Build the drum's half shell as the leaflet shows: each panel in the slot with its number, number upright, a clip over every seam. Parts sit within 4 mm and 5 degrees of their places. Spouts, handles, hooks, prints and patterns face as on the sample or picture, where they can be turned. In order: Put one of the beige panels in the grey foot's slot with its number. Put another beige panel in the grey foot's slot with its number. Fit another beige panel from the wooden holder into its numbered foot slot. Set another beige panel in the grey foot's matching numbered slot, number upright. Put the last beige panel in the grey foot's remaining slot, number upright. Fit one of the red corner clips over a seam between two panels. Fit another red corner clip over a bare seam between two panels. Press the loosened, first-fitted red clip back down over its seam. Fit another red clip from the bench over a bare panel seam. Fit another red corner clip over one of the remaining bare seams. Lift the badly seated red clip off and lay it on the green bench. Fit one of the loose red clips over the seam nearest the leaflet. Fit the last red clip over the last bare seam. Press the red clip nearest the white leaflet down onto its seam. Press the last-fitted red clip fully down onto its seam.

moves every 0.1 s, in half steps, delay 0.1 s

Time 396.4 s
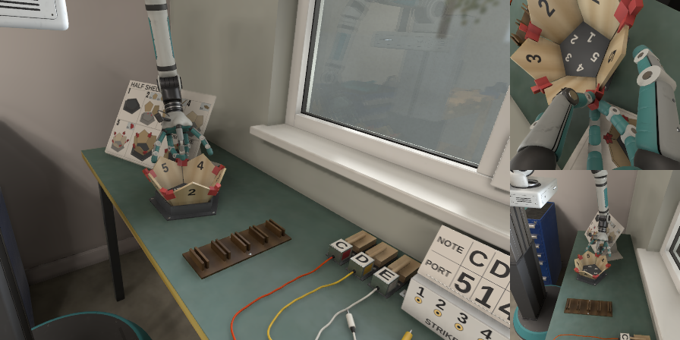C524 R445598492525586455472551582006t500487646i589471645m506508644r493508645l411471645e416446495

R501526492
R501526492504498500500
R501526492
hold
hold
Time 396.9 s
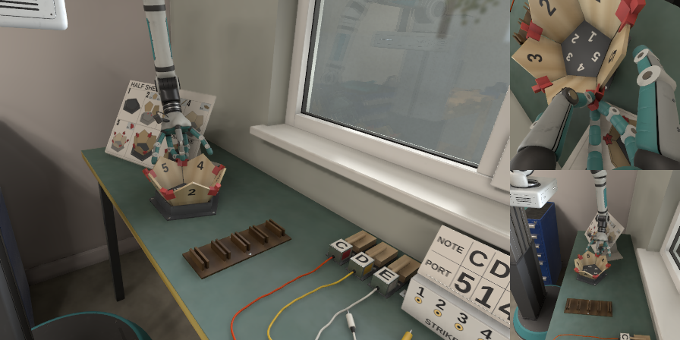C524 R445598492527585455473551581006t500487646i589471645m505508644r494508645l411471645e415447496

R502524490
hold
R504524489
R504526489
hold
R502524488
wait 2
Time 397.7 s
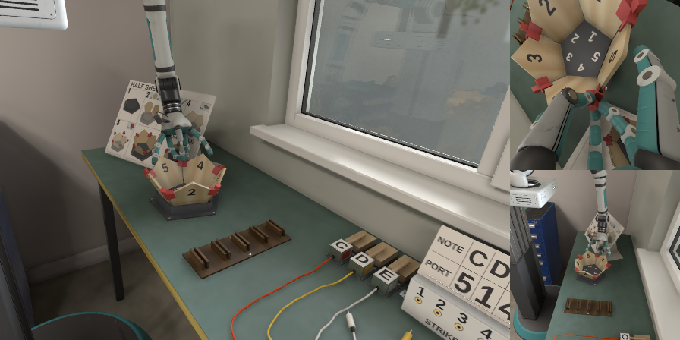C524 R445598491527585456472551582005t500487646i589471645m505509644r494509645l411471645e416447495

R502526488
hold
R503526486
R503526486
hold
hold
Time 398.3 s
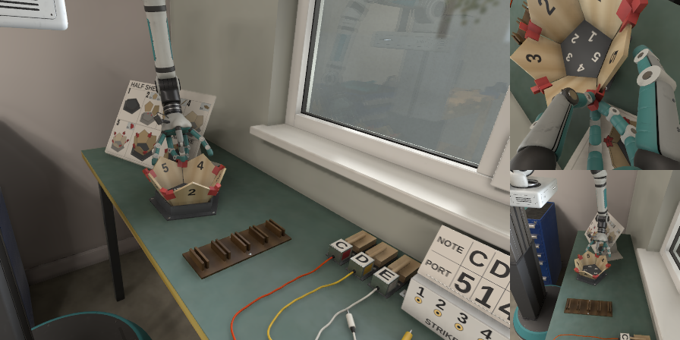C524 R445599491527586456472551582005t500487646i589471645m505509644r494509645l411471645e416447495

R501520492
R500516496
R498512499502498501500
R496510500503498499500
R496510500501498496500
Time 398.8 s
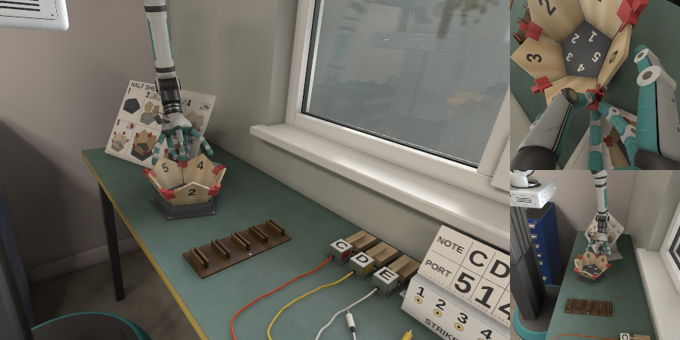C524 R445599491527585455472551581005t500487646i589471645m505509644r495508645l411471645e416447495

R493510502502496494500
hold
hold
R495508496
R494504493506500502500
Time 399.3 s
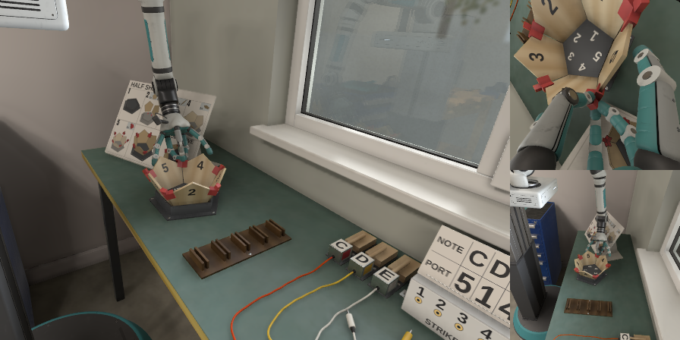C524 R445599491531584456472553580005t500487646i589471645m505508644r496508645l411471645e414447496

R494502489
R492500486
R494500487504500501500
hold
hold
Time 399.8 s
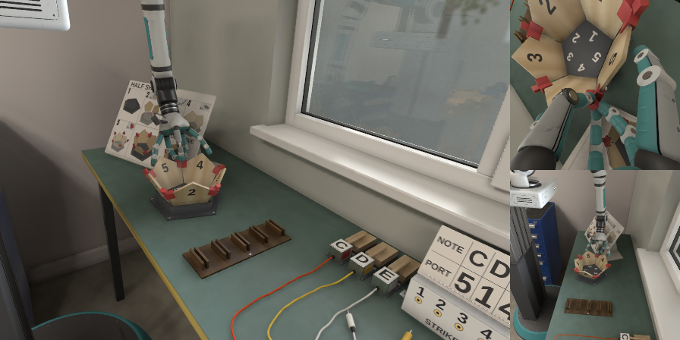C524 R444598491530586458472550582005t500488646i589471645m504509644r496509645l411471645e414445496

hold
R497508490
R499514487
R500518483
R502524479
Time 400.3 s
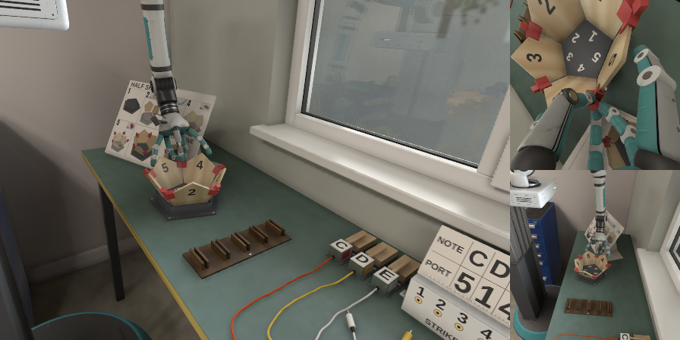C524 R444599490530586458472550582005t500488646i589471645m504509644r496509645l411471645e415445496

hold
hold
R499524480500500500500
R496524481498500499500
R496526481498500499500
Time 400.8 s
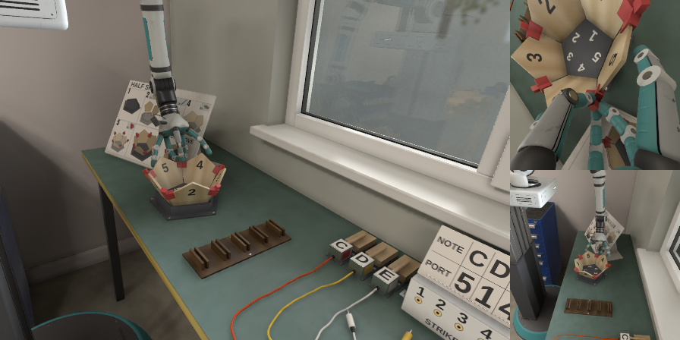C524 R444599490531585458472550582005t500488646i589471645m504509644r496509645l411471645e415446496

hold
R497524480500500500500
R497524480
hold
hold
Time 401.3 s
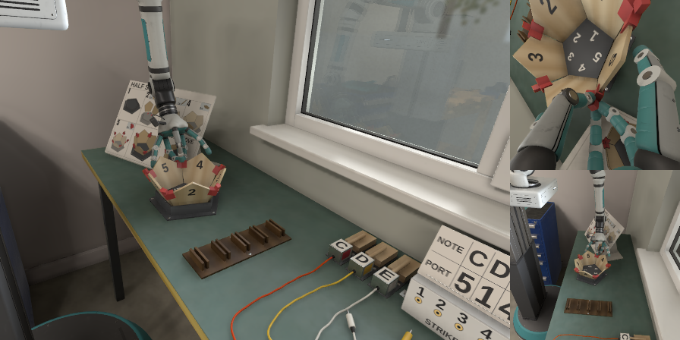C524 R444599490533584458472552581005t500488646i589471645m504509644r496509645l411471645e414447496

R499526480
R500528478499502502500
R500528478
R500530477
R502528477499500502500
hold
